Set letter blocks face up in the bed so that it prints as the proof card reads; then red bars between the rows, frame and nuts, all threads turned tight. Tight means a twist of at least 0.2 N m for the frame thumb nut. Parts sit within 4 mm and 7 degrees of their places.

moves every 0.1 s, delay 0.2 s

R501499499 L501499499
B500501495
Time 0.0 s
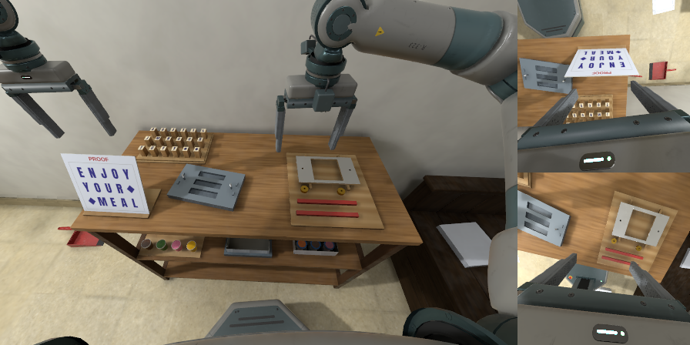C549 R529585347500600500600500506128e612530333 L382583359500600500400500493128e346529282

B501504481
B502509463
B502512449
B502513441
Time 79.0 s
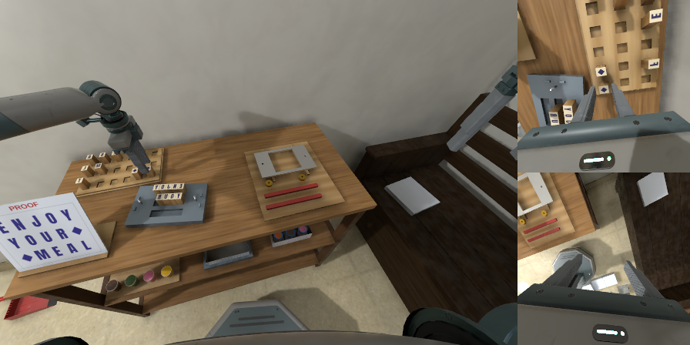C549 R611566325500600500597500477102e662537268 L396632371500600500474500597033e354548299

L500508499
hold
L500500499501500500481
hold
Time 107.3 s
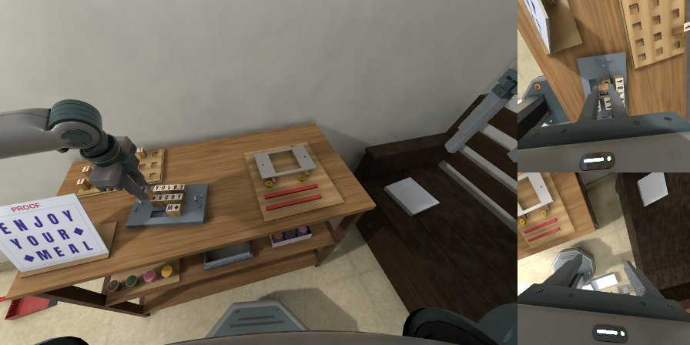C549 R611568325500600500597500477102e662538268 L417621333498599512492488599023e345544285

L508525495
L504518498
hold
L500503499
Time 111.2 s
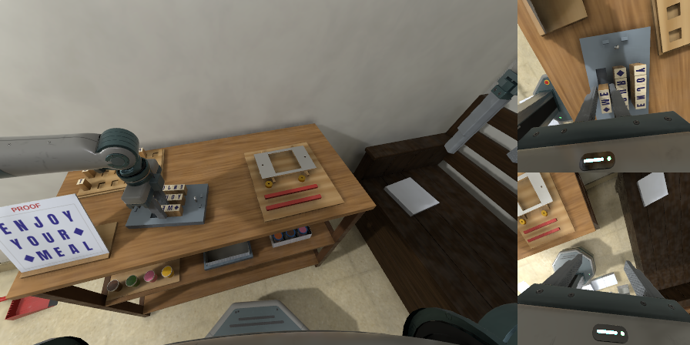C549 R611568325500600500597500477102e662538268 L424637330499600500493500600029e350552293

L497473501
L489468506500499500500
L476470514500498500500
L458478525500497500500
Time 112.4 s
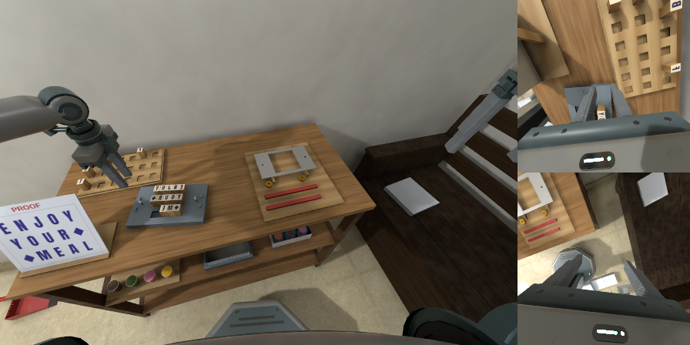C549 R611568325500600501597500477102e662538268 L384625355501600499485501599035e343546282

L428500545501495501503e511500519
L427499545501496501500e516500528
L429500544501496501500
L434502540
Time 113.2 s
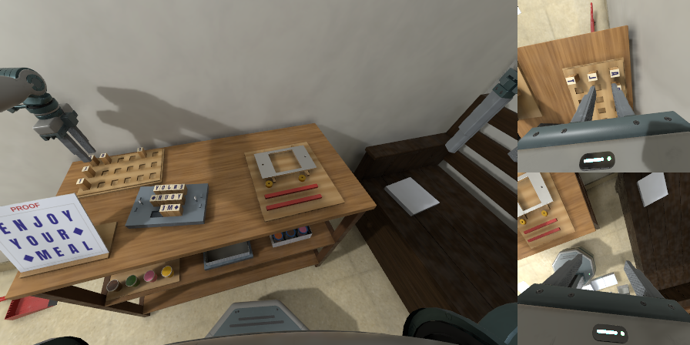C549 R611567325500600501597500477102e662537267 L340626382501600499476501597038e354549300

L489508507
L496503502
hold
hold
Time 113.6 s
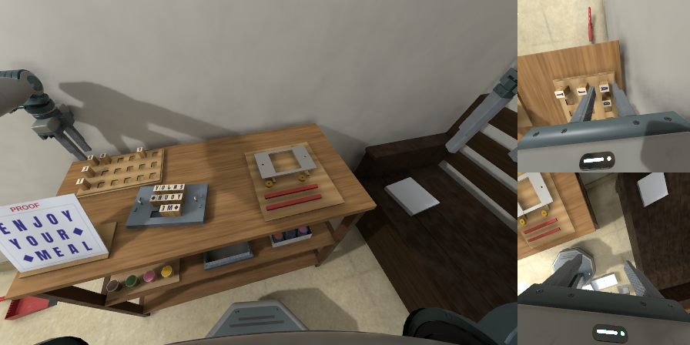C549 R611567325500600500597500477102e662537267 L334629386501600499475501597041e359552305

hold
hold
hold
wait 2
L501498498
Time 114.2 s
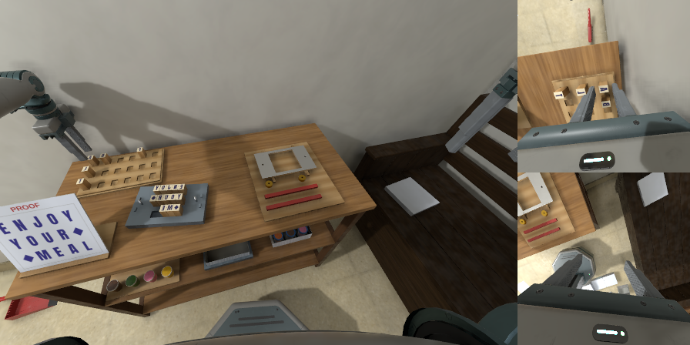C549 R611567325500600500597500477102e662537267 L334629386500600500475500597041e359552305

hold
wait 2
L501508499500500500497
L501516499500500500493
L501522499
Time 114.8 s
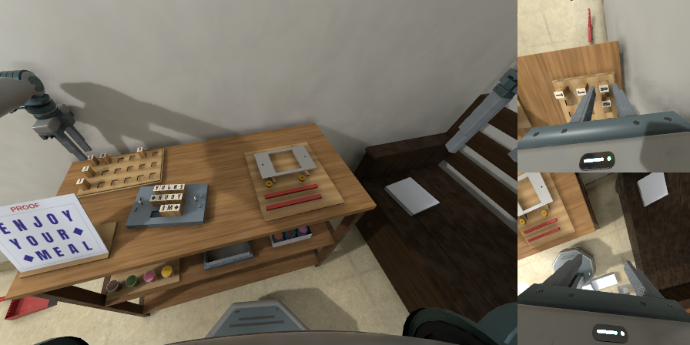C549 R611567325500600500597500477102e662537267 L334629386500600500475500597041e359552305

L501521499
L500515499
L500507499
hold
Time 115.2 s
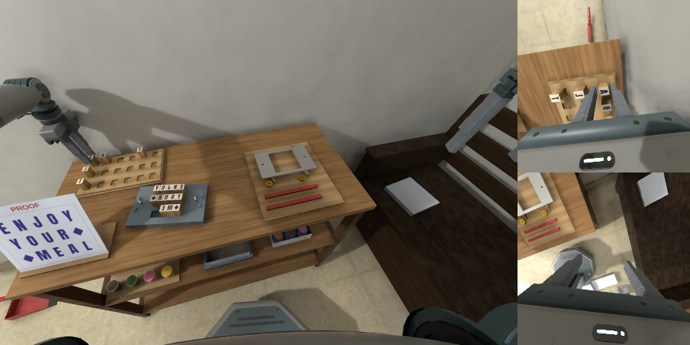C549 R611567325500600500597500477102e662537267 L335636386500600499475501597034e360556306

L501500498501500500481
hold
hold
hold
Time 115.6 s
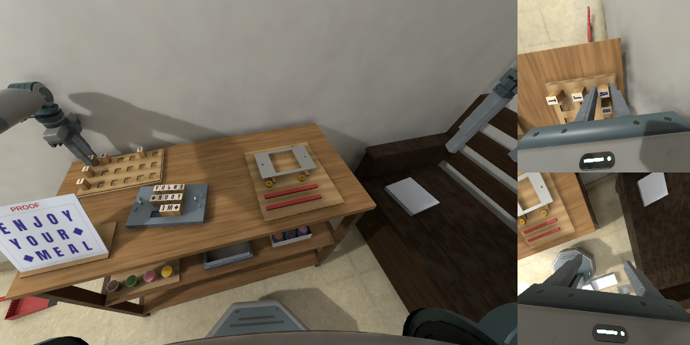C549 R611567325500600500597500477102e662537267 L335637386500600500475500597023e359556305

hold
hold
L500484499
L501469498e499483502
Re499500503 L503456496e495475496
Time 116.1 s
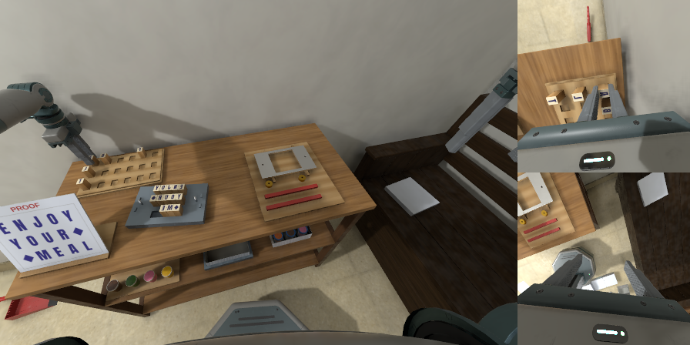C549 R611567325500600500597500477102e662537267 L335637386500600500475500597023e359556305

L509453493
L520461484500501500500
L532471476501502500500
L543481467501503500500
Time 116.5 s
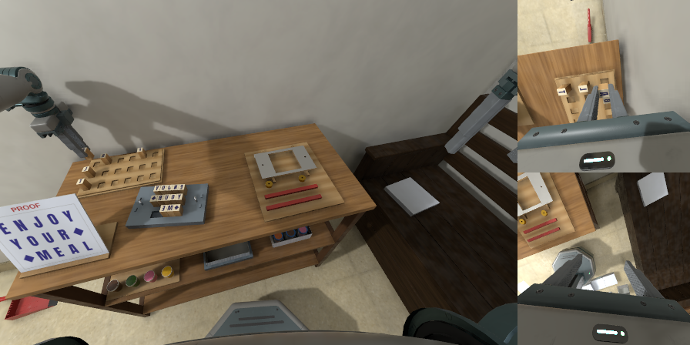C549 R611567325500600500597500477102e662538267 L337623384499600501475499597023e355547301

L553490460502504499500
L562495455502504499500e476495460
L567498451502505499500e479496461
L571500448502505499500
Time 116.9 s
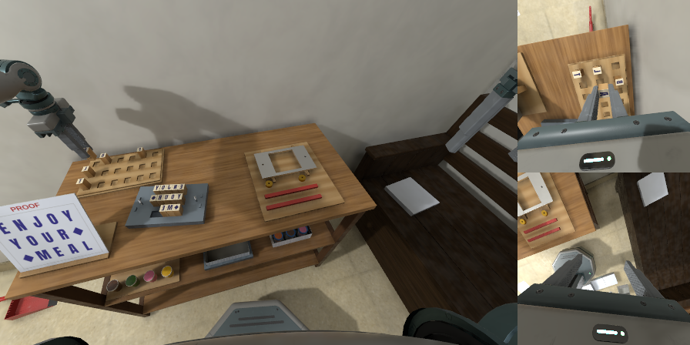C549 R611567325500600500597500477102e662538268 L353618373498600503479496598023e346544286

L573501447502505499500
L573501447502505499500
L573500447502505499500
L573500447502505499500e497499493
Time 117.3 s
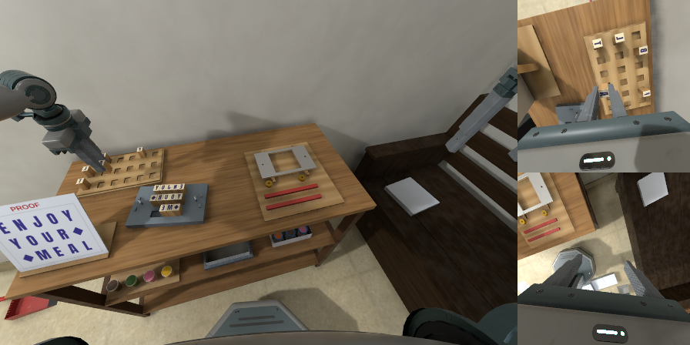C549 R611567325500600500597500477102e662537268 L376618357498600507484493598023e341544276

L573501446502505499500e500498500
L571502448502505499500e504497508
L566506452502505499500
L557510460
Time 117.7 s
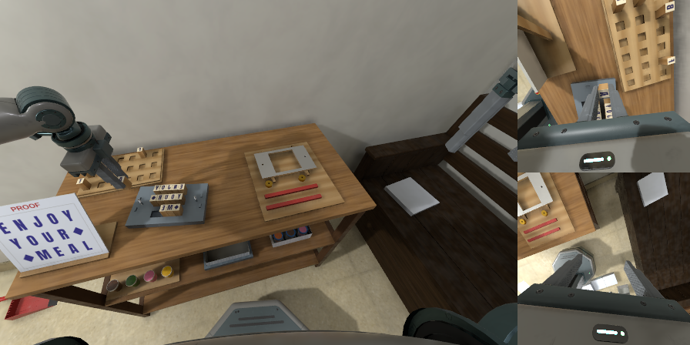C549 R611567325500600500597500477102e662537268 L399619341498599510489489599023e340543274

L542517471500503499500
L528522482
L516526490
L508524495500500500500
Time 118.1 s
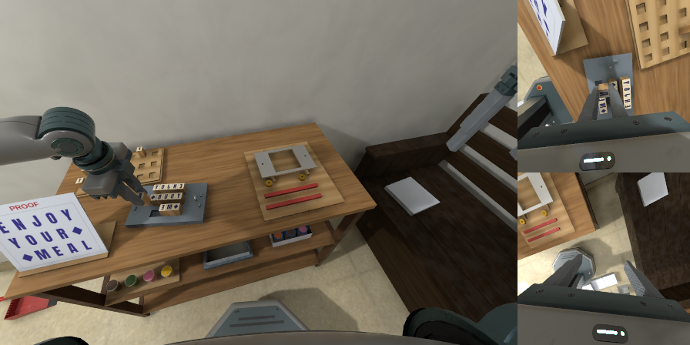C549 R611566325500600500597500477102e662537268 L414623330499599512493488599023e342544280

L504517498
L502508499
hold
hold
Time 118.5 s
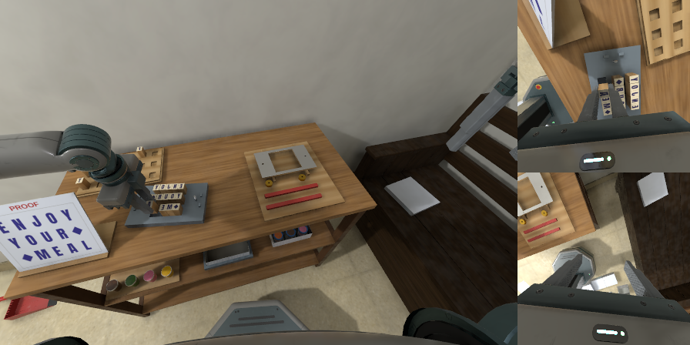C549 R611566325500600500597500477102e662537268 L417629329499599511493488599023e344547283

hold
hold
hold
L499500499
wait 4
L501501500
L502503500
L504505500
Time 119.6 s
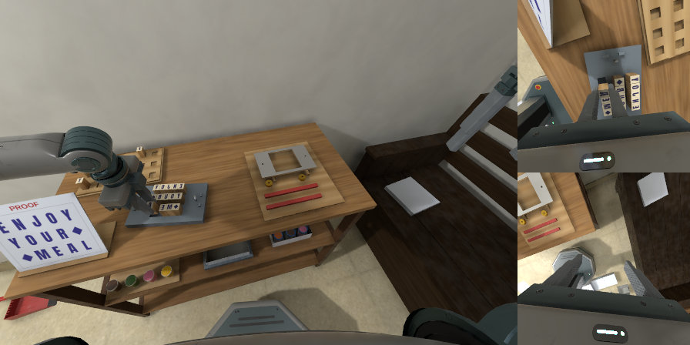C549 R611566325500600500597500477102e662537268 L417629329499599512493488599023e344547283

L504505499
L503506499
L502506499
L501506498
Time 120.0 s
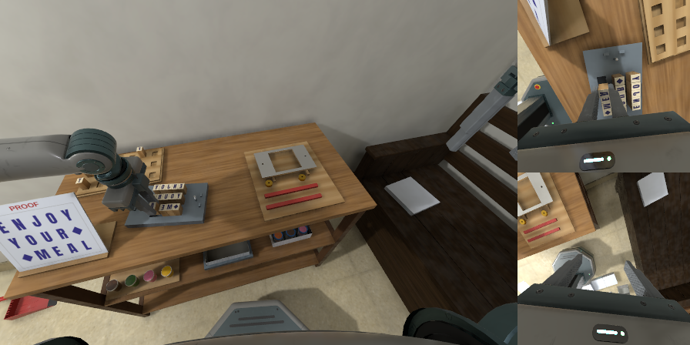C549 R611566325500600500597500477102e662537268 L418631330499599512493488599023e344548284

L500504497
L500502497499500500500
L499501498496500500500
L499501500492500500500
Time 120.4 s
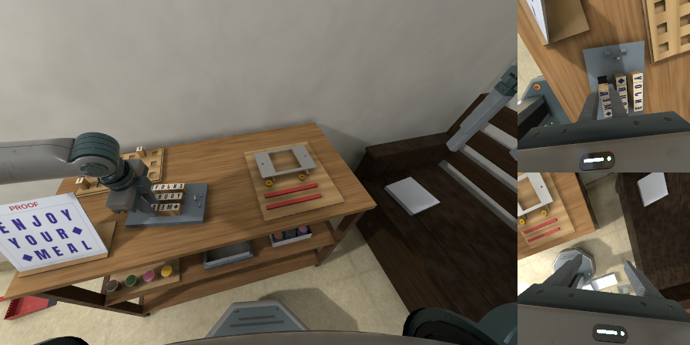C549 R611566325500600500597500477102e662537268 L418633329499599511493489599023e345549285

L499501501490500499500
L500503501491500499500
L501504501
L501505500
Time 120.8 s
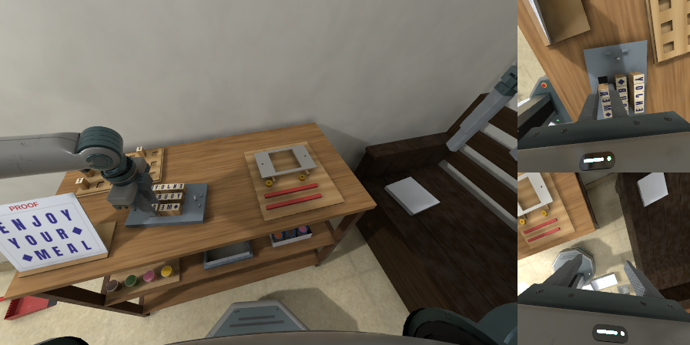C549 R611566325500600500597500477102e662537268 L418634330499600502493498600023e346549288

L501505500
hold
hold
hold
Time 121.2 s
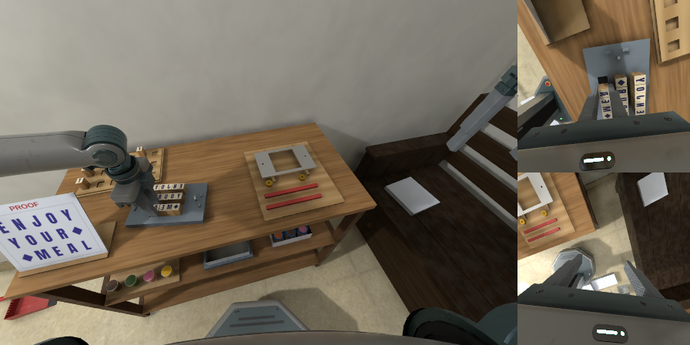C549 R611566325500600500597500477102e662537268 L419635330500600500493500600023e347549289

L500500500500500500510
L500500499500500500506
hold
L500500499
L500498499
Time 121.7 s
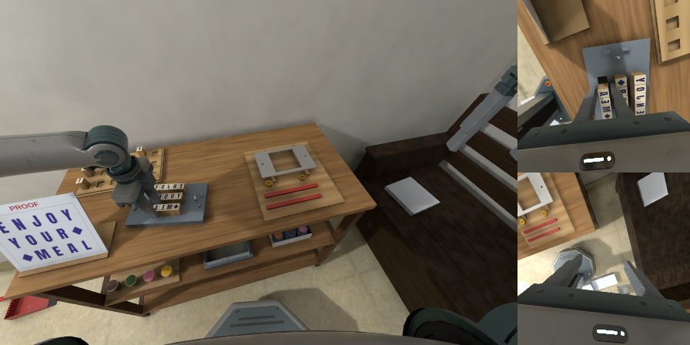C549 R611566325500600500597500477102e662537268 L419636330500600500493500600029e347549289

L499487499
L498475500e498486497
L490468505e495481492
L479469510500499500503e492484486
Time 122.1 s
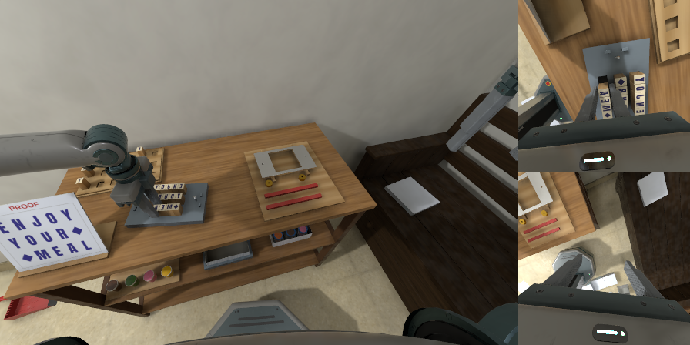C549 R611567325500600500597500477102e662537268 L419633330499600500493500600029e347548288

L460477520500497500500e489491479
L444486528500496500500e487498475
L433492534500495500500e486499473
L427496536500495500500e490501479
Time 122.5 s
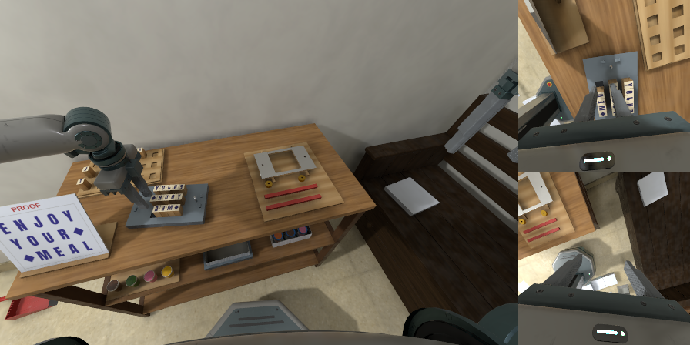C549 R611568325500600500597500477102e662538268 L408625336500600500491500600032e343545283

L425498537501495500500e493500484
L425499537501495501504
L424499537501495501500
L424499538501495501500
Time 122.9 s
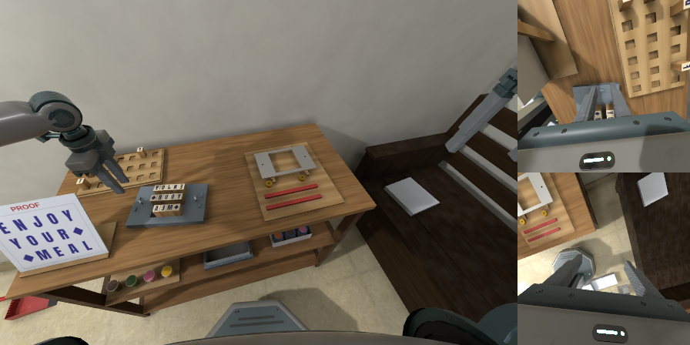C549 R611567325500600500597500477102e662537268 L385624348501600499485501599036e341545276

L424500538501495501500
L425500538501496501503
L427502537501496501500e511502524
L431506535501496501500e514503528
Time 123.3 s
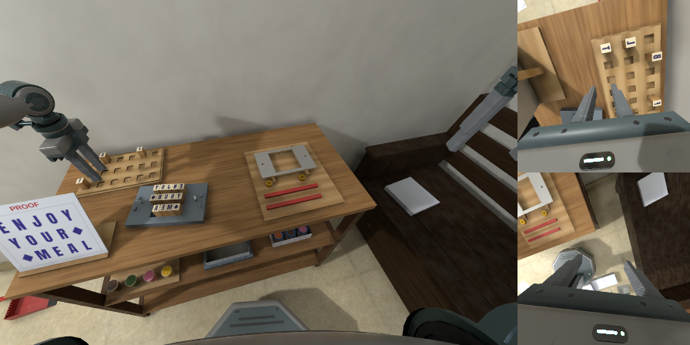C549 R611567325500600501597500477102e662537268 L360624361501600499480501598039e342546278

L445510528501496501500
L460514520501497502500
L477511511501498502500
hold
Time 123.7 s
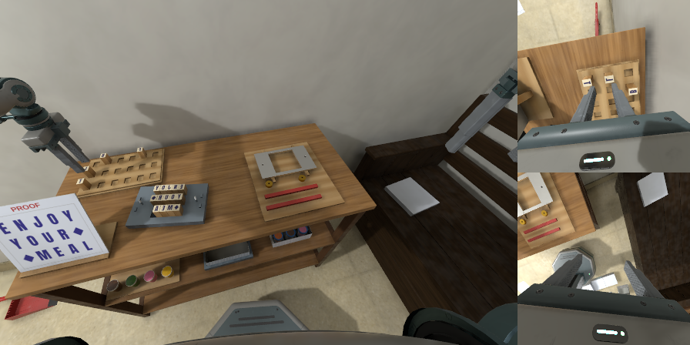C549 R611567325500600500597500477102e662538268 L341628370502600499475501597039e346548286

hold
hold
hold
hold
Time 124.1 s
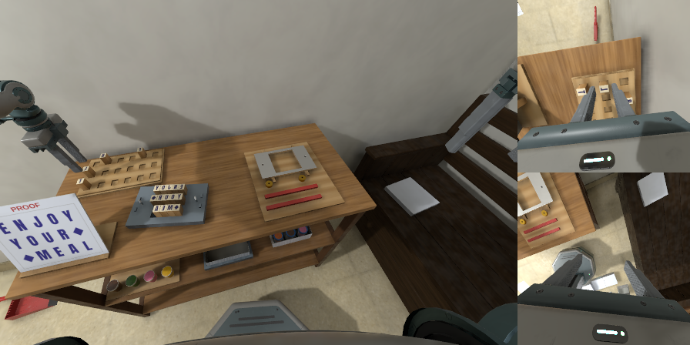C549 R611567325500600501597500477102e662538268 L338629372500600500475500597039e346549288

hold
hold
L501499500
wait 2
L501508499
L501516499500500500495
L501522499
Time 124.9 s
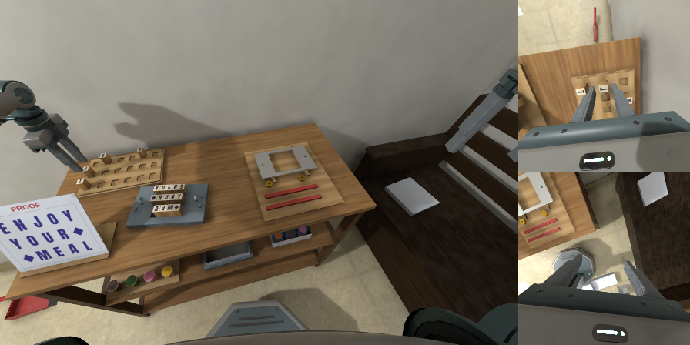C549 R611567325500600500597500477102e662538268 L338629372500600500475500597039e346549288

L501522499
L501515499
hold
hold
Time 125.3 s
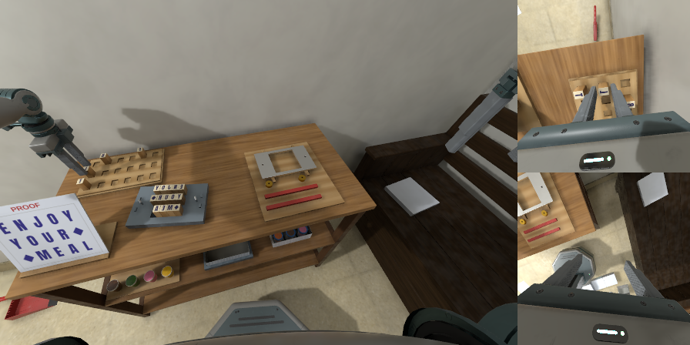C549 R611567325500600500597500477102e662538268 L339636372500600500475500597034e347552289

L500500499500500500481
L500499499
hold
hold
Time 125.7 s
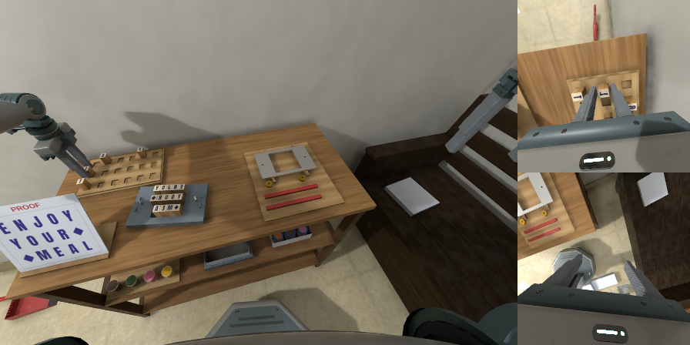C549 R611567325500600500597500477102e662538268 L338638372500600500475500597023e347552289

hold
hold
L500484499
L501469499
L504456497e498481496
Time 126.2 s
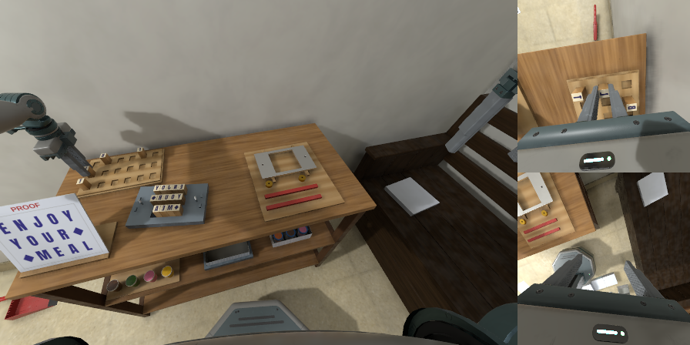C549 R611567325500600500597500477102e662538268 L339637372500600500475500597023e347552289

L510453493e496479490
L526459483501502500500e490482481
L543470473502504500500e486486472
L559482463503505500500
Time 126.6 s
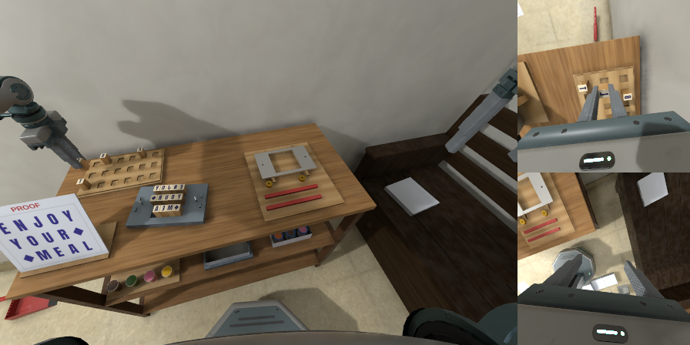C549 R611567325500600500597500477102e662538268 L342623370500600501475499597023e345546285

L568491457503505500500
L574497454503505499500
L576500453502506499500
L577500453502506499500
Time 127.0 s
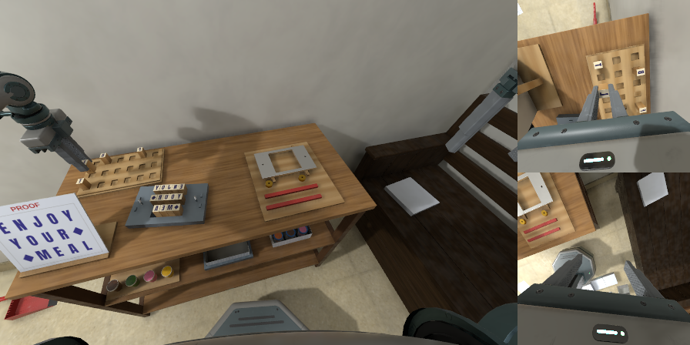C549 R611567325500600500597500477102e662538268 L362618358498600505480495598023e339544273

L577500453502506499500e497498492
L576501453503506499500
L575502453503506499500
L570505457503505499500
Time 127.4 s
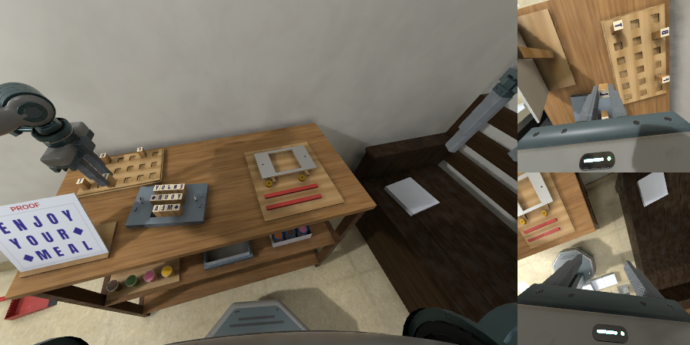C549 R611567325500600500597500477102e662537268 L387618344498600509487491599023e338544269

L562510462502505499500
L546516473
L531521482
L518525490
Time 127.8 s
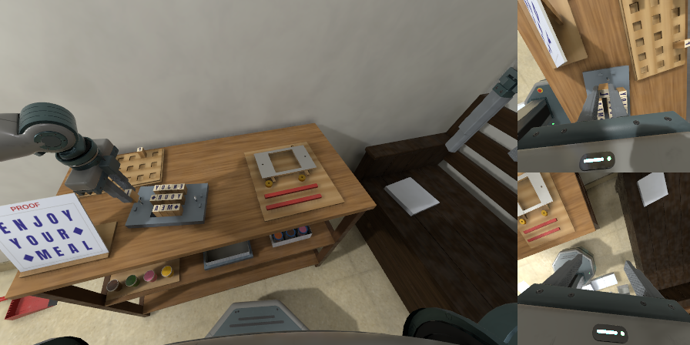C549 R611567325500600500597500477102e662537268 L407621332499599512492488599023e339545274

L510525495e505508511
L505519498e502505507
Re500500501 L502510499
hold
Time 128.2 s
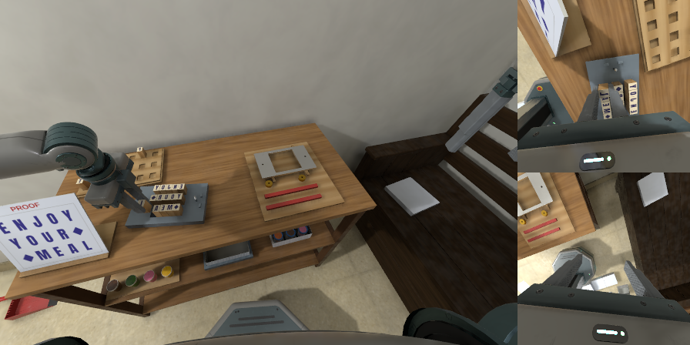C549 R611567325500600500597500477102e662538268 L412629329499599511493489599023e341548277

hold
hold
hold
hold
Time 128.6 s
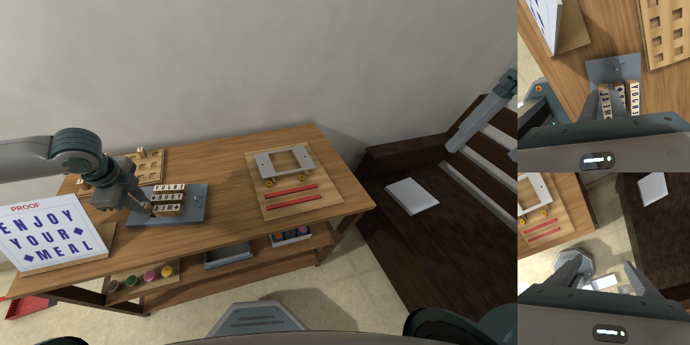C549 R611567325500600500597500477102e662538268 L412630329500599512493488599023e341549277

hold
L499500498
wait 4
L502501500
L503502500501500501500
L505504500e503498508
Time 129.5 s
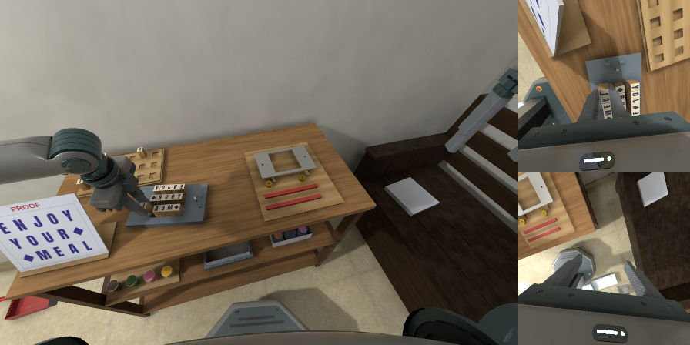C549 R611567325500600500597500477102e662538268 L412630329500599512493488599023e341549277

L505504499
L505504499
L503505499
L502506499
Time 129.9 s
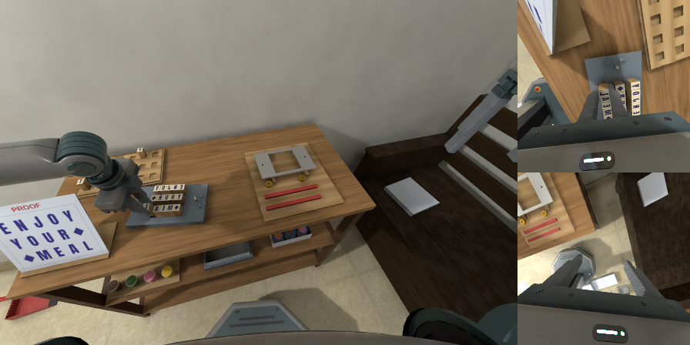C549 R611568325500600500597500477102e662538268 L413632329499599512493488599023e342549280

L500506498
L500504497
L500502497498500500500
L500500499495500500500
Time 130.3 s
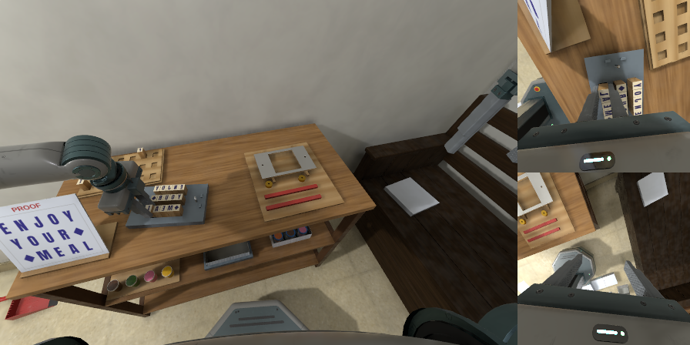C549 R611568325500600500597500477102e662538268 L414634329499599512493488599023e342550280

L500500500492500500500
L500501501490500499500
L500503501492500499500
L500504500
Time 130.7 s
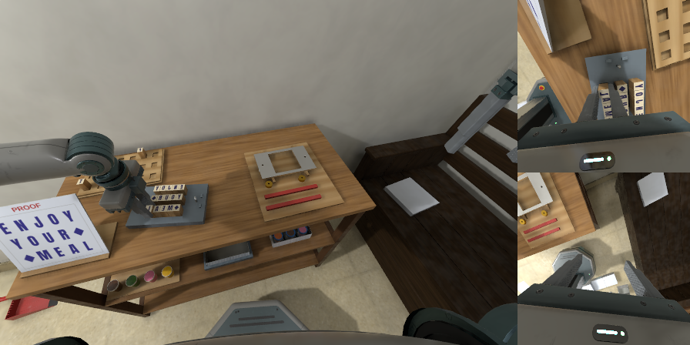C549 R611568325500600500597500477102e662538268 L414635329499600505493495600023e343549283

L499505500498500500500
L499505500
L499504500
hold
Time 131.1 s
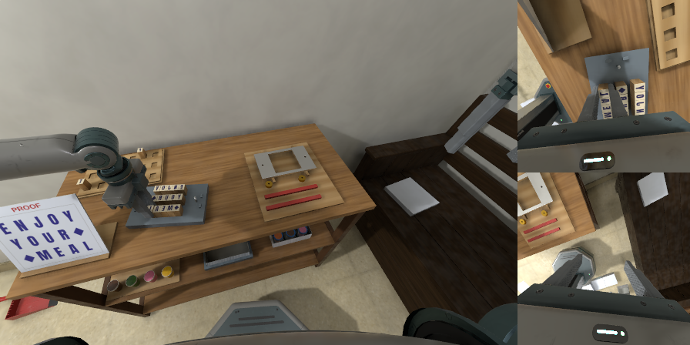C549 R611568325500600500597500477102e662538268 L414636330499600500493500600023e344550285

hold
L500500499
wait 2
L500500499500500500510
L500500499500500500506
hold
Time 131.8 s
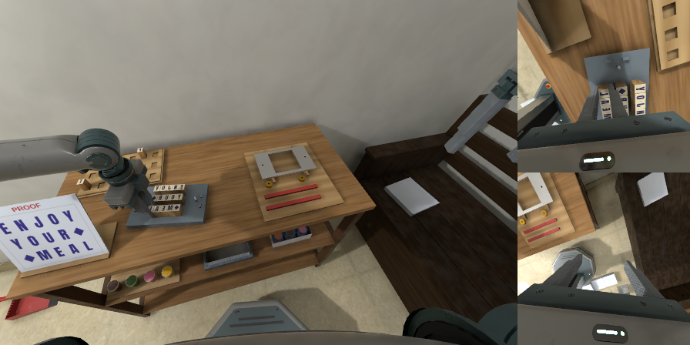C549 R611568325500600500597500477102e662538268 L414637330499600500493500600028e344550285

hold
L500493499
L500480499
L505471500
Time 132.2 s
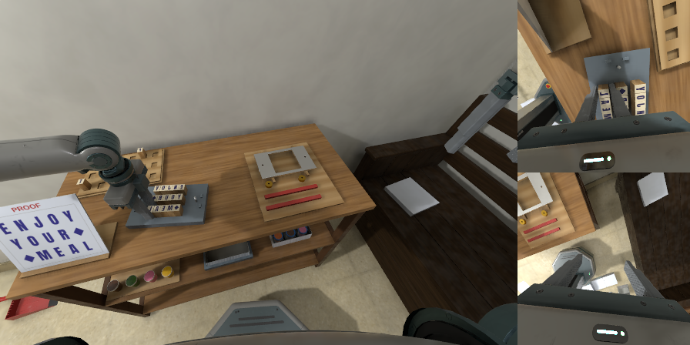C549 R611568325500600500597500477102e662538268 L414637330499600500493500600029e345550285

L515467501
L534472503500499500500e517484529
L554481506500498500500e532486549
L570489508500497500500e546488563
